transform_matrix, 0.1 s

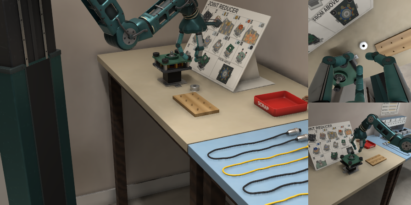R 261 459 977, 1 1 -100, -11 -99 -1, 35, tips 0 -26 153, 23 13 153, -22 13 153. Base. Camera 953 -1066 1477, -46 81 -38, 88 48 -3
matrix: 0.993 -0.114 0.007 0.261 -0.114 -0.993 0.009 0.459 0.006 -0.010 -1.000 0.977; gripper: 0.035; thumb: 0.000 -0.026 0.153; index: 0.023 0.013 0.153; middle: -0.022 0.013 0.153
base: 0.000 0.000 0.000

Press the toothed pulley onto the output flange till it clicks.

matrix: 0.991 -0.131 0.007 0.273 -0.131 -0.991 0.006 0.447 0.007 -0.007 -1.000 0.941; index: 0.022 0.013 0.153; middle: -0.021 0.012 0.152
